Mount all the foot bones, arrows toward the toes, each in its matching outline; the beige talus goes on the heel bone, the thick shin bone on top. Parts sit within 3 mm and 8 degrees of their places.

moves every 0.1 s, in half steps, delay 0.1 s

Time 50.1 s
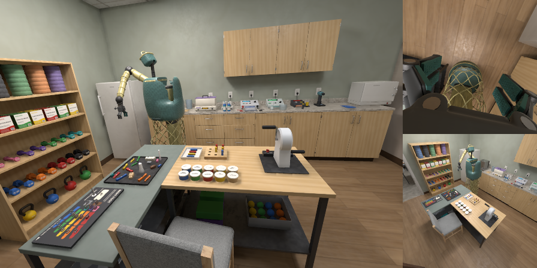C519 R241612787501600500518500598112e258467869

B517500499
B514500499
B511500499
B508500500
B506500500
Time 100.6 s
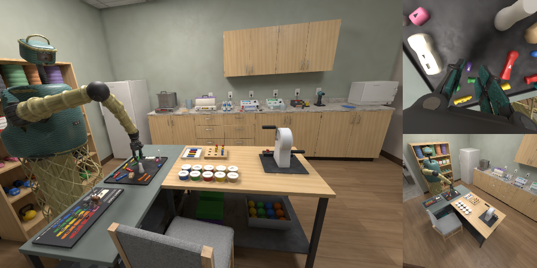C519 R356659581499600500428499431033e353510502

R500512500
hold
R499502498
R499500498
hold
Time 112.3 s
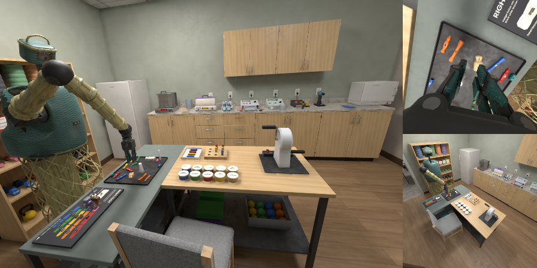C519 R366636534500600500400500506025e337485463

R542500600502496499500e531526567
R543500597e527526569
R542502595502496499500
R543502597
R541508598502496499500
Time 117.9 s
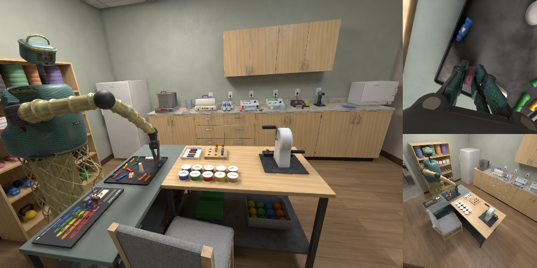C519 R392661589500600500400500497018e355522508

R480442450500502500500e490434461
R470448430498504501500
R464462413499504503500
R463474402501504502500
R461484399501504502500
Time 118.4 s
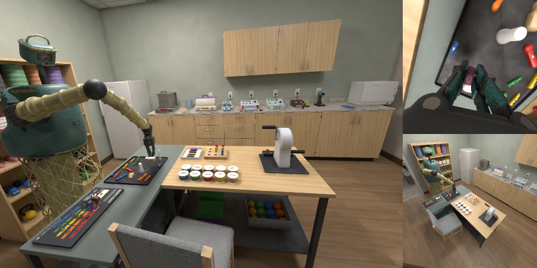C519 R386648574501600500400501499018e351506495

R460490400498504501500e478460433
R460496400498504501500e477464435
R460498400499504503500e476470434
R460500401499504503500e474474433
R460500400498504501500
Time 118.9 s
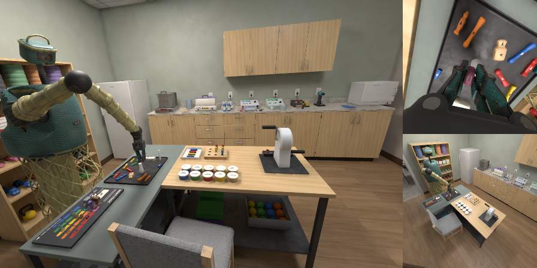C519 R375645546500600500400500503018e345495475

R461500399498504501500
R460500401500504500500
R460500401500504500500
R460500401498504501500
R461500399498506501500e459482435
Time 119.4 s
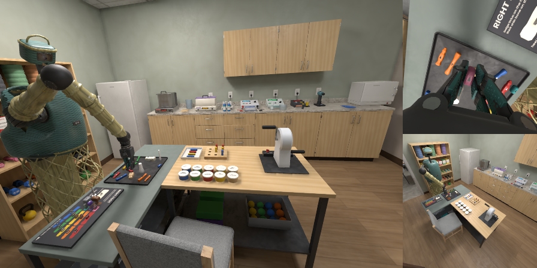C519 R363645519501600501400501507018e335489455

R460500401e457482434
R460498401498504501500
R460500400498504501500
R460502401498504501500
R460502401498504501500
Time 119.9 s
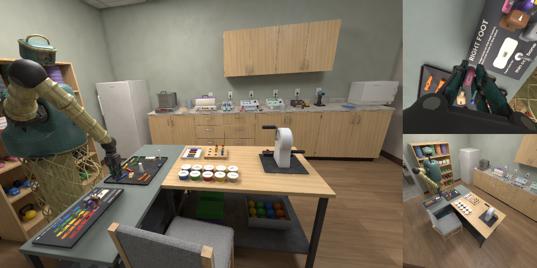C519 R352645491501600500401501511018e322485436

R460504401498504501500
R462510400498504501500
R461516403498504501500
R465526410500504500500
R468536422500504500500
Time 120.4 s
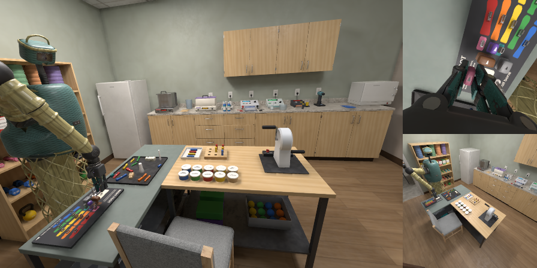C519 R341648463500600500401500515018e305485417

R479540443
R489538468498502501500
R494530487
R499518498
R500508500
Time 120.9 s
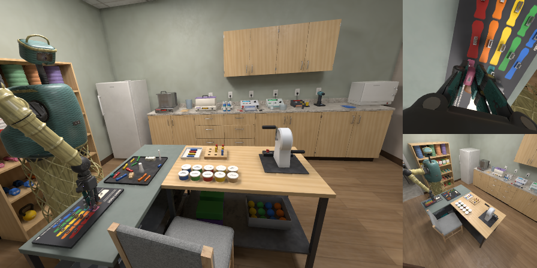C519 R336658450500600500402500517018e301492410

hold
hold
hold
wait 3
R499500503
R499504503
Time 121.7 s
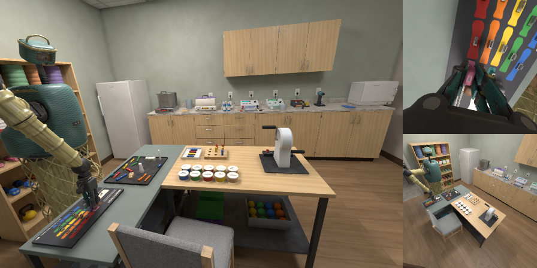C519 R335659450500600500402500517018e302493410

R501506502
R500506500
R498506501
R498506501
R501506502
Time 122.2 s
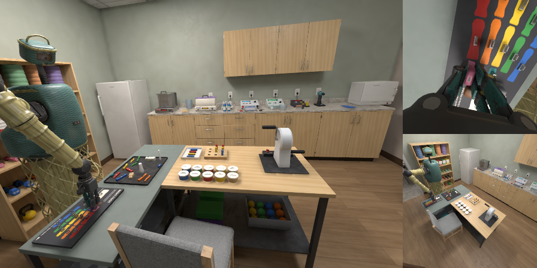C519 R335661450500600500402500517018e303494410

R501506502
R499506503
R499506503
R501506502
R501506502
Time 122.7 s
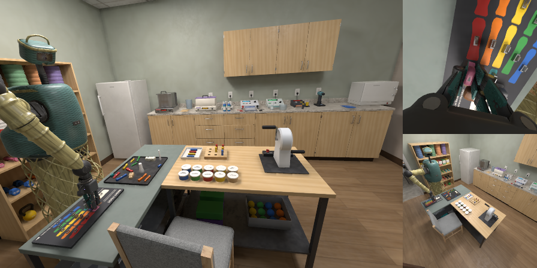C519 R335663450500600500402500517018e304496410

hold
R501500502
hold
hold
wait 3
R501500502500500500510
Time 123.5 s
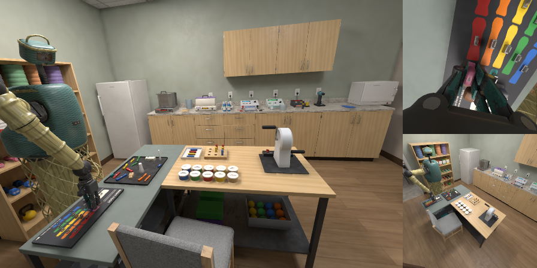C519 R336663450500600500402500517018e304496410

R503500501500500500507
hold
R498498501
R498482501
R499466503
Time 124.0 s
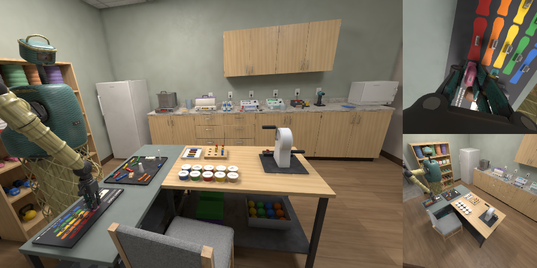C519 R336663450500600500402500517025e304496410

R502456513500496500500
R500456527500492500500
R503464556500484500500
R506474584500476500500
R505482600498472501500
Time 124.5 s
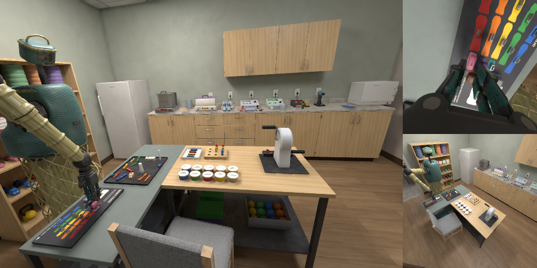C519 R336652457500600500401500510025e303487414

R505488609500468500500
R505492611500468500500
R505496611500468500500e560506568
R505500611500468500500
R505500609503468501514
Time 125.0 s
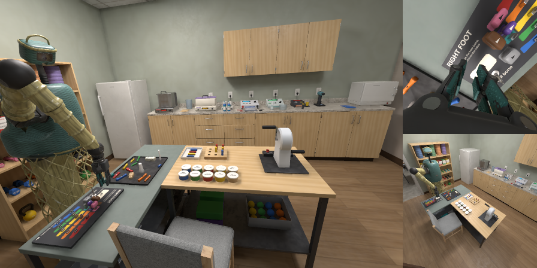C519 R338649486500600499402500481025e320486432

R505500609503468501500
R505500611502468499500
R505500611500468500500
R506500608500470500500e542508591
R506502608502470499500
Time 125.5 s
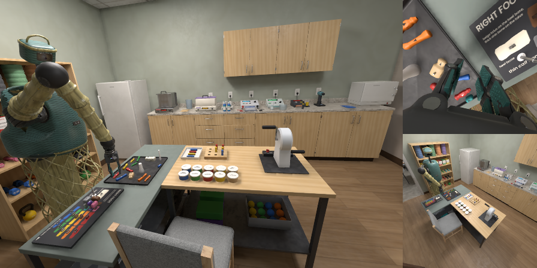C519 R340649516500600499412500452039e336487458

R506508608502468499500
R505514609500468500500
R505520606500470500500
R505530591503474501500
R503538570502480499500
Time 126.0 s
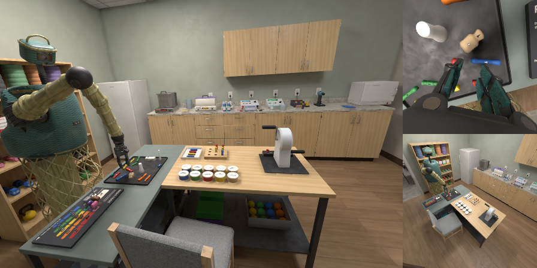C519 R342653546500600499430499428039e346492485

R502538541502488499500
R503530519502494499500
R501520506
R498512501
R500506500
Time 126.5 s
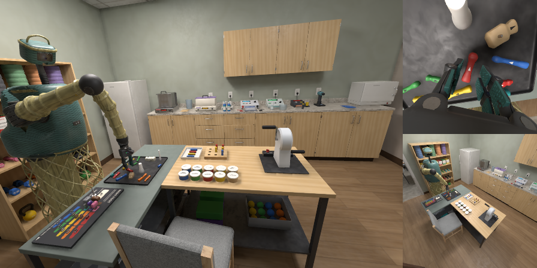C519 R343661557500600500439500421039e350501495

R500500500500500500500
hold
R500500500
hold
hold
hold
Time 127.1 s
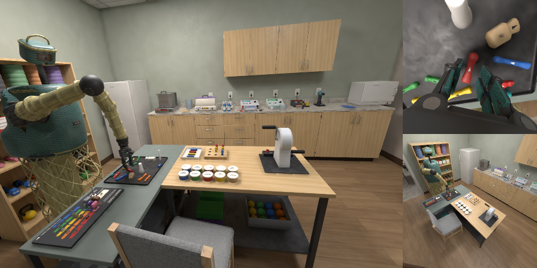C519 R343662557500600500439500421039e350502495

hold
R499500498
hold
R500500500
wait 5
R500514500
R503530501
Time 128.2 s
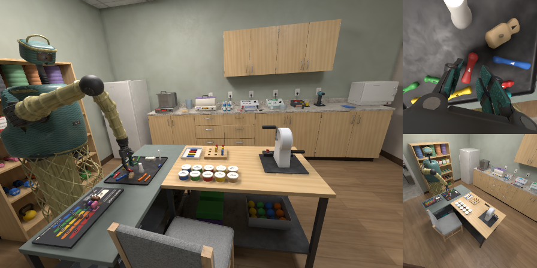C519 R343662557500600500439500421039e350502495

R503536501
R500534500
R498524501
R498512501
R500506500
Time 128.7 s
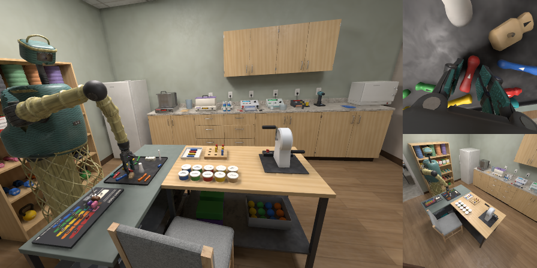C519 R343670557500600500439500421039e352509497

hold
hold
R498498501500500500471
hold
R500500500
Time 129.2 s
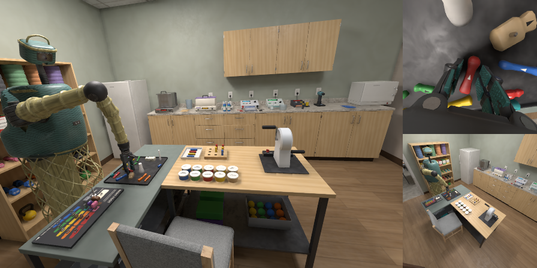C519 R343671557500600500439500421039e353510497

hold
R500498500
R500490500
R500478500
R500470500
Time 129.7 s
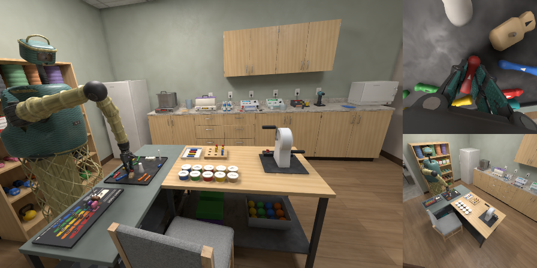C519 R343670557500600500439500421022e352509497

R499466503
R499472503
R500480500
hold
hold
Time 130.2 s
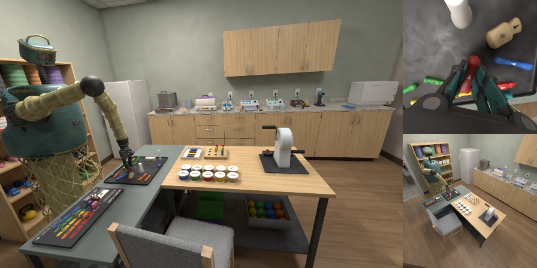C519 R343663557500600500439500421022e350502496

hold
R499484498
R498466492500502500500
R498452472500506500500
R497448448500512500500
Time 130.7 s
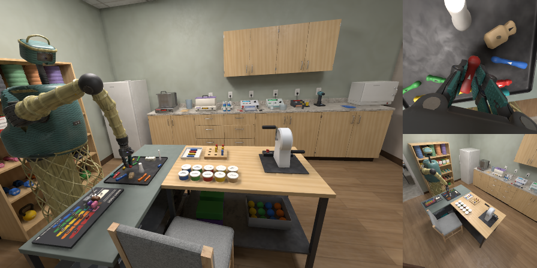C519 R343659556500600500438500421022e349498494

R495460422500518500500
R493476403500522500500
R494488396501522502500
R494496396499522503500
R495500395498524501500e469494410
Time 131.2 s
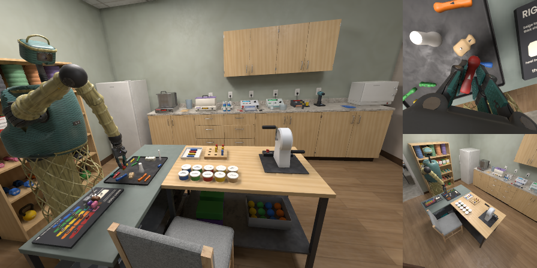C519 R341650534500600501426501433022e342488474

R494500396497524499500e465496406
R493500394497524499500e460494410
R494500396498524501500
R494500396500524500500
R494500396500522500500
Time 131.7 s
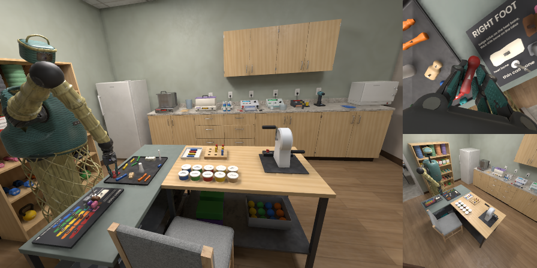C519 R339650505500600500412500452022e331486448

R493500394498522501500
R494498396498524501500
R494498396498524501500e442492432
R494498396498524501500
R494500396498524501500
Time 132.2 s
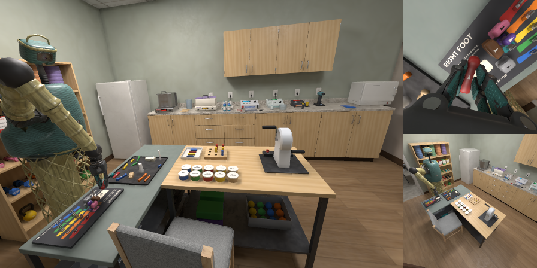C519 R337650476500600501404500472022e315484428

R495500395497524499500
R494502396497524499500
R494504398500522500500
R494516405500520500500
R497528417498518501500
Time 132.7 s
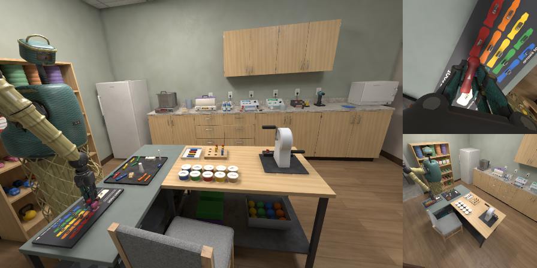C519 R335651447500600501400500495022e299483413

R499536443498514501500
R500536469
R498526487497502499500
R499516498
hold
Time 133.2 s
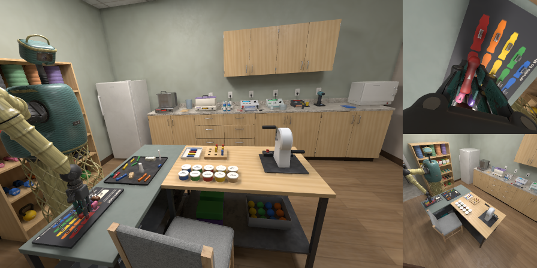C519 R334659433500600500400500505022e297490407

R499502503
hold
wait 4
R501498502
hold
hold
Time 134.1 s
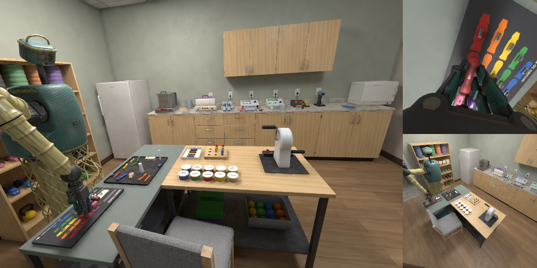C519 R334660433500600500400500505022e297491408

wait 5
R498502501
R498506501
R501508502
R501508502
R500506500
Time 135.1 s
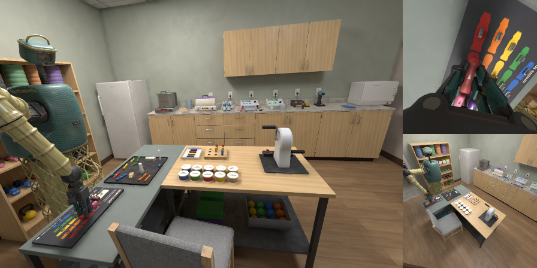C519 R334662433500600500400500505022e298492408

R500506500
R499506503
R499504503
R500504500
R500506500
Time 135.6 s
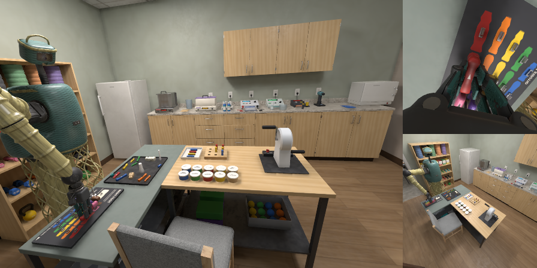C519 R334664433500600500400500505022e299493408

R499506503
hold
R500498500
hold
hold
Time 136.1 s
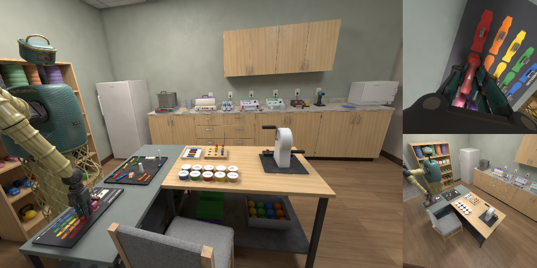C519 R334664433500600500400500505022e300494408

hold
hold
hold
R499500503500500500510
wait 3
R500496500
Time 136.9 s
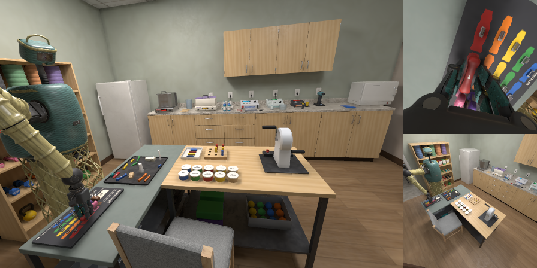C519 R334665433500600500400500505032e300494408

R500484500
R499468503
R500458509500496500500
R500454518500488500500
R499464530500478500500
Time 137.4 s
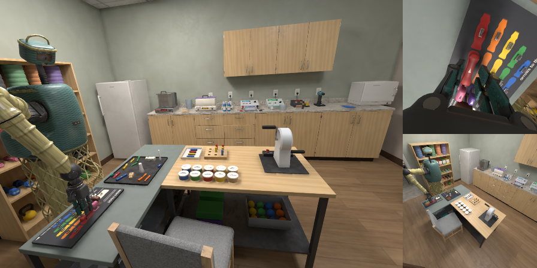C519 R334657434500600500400500503032e297489408

R500476540500470500500
R502484546501466502500
R501490548501464502500
R501494551500462500500
R501496551500462500500
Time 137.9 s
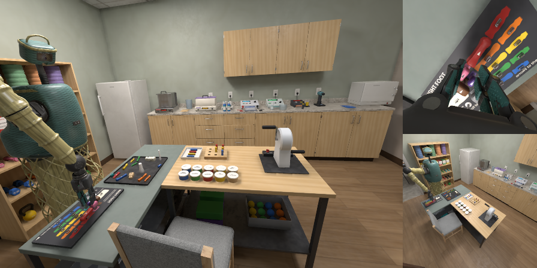C519 R335652446500600500404500473032e300483413

R501498551500464500500
R502500550500464500500
R500500549500464500500
R500500549500464500500
R502500550500462500500
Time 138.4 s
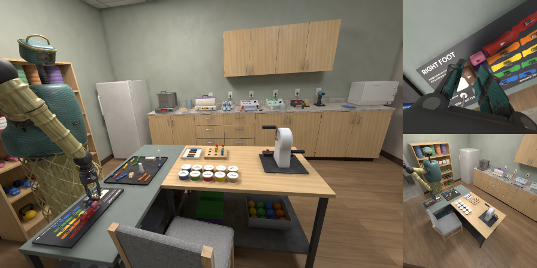C519 R335652459500600500419500441032e309482422

R502500550500462500500
R501500551500464500500e529498537
R501498551500464500500e529498537
R500498549500462500500e531496545
R501500548500462500500e532496547
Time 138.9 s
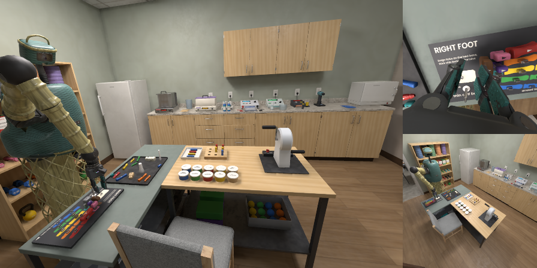C519 R335652473500600500446500416032e318482433

R501500551501464502500e531496549
R501498551501464502500e530494552
R500500549500462500500e529496550
R500500549500462500500e529496555
R501500548500464500500e527494560
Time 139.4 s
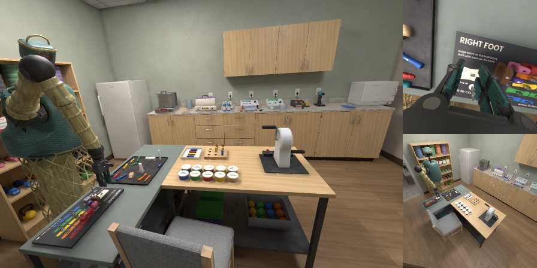C519 R336652487500600500479500402032e327480447

R502500550502464499500e526494563
R501498551502464499500e525494564
R502498550500462500500e523494565
R501500548500462500500e520494568
R501500548500464500500e518494569
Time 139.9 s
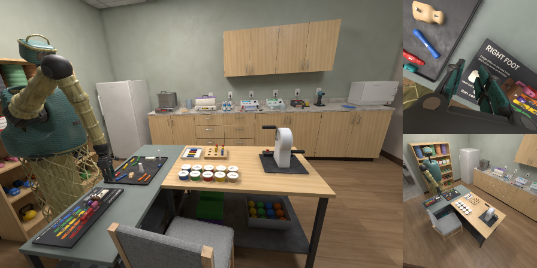C519 R336652501500600500515500401032e334479465

R501498551500464500500e516494570
R501498551500462500500e515494575
R501500548500462500500
R501500548500464500500
R500502549500464500500
